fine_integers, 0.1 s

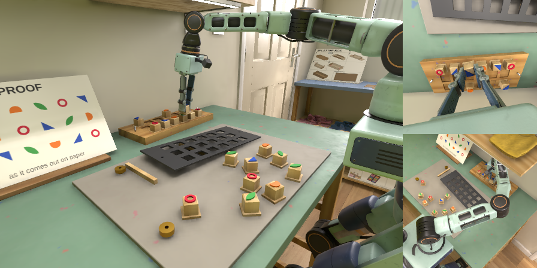R 646 85 93, 14 4 -99, -25 97 1, 25. Base. Camera 27 672 301, 63 -69 -36, -74 -67 0
64598,8457,9337,-3777,29698,377,2466,0,0,0

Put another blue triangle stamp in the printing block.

68863,5201,9263,-2453,29742,236,1384,-1,18,0
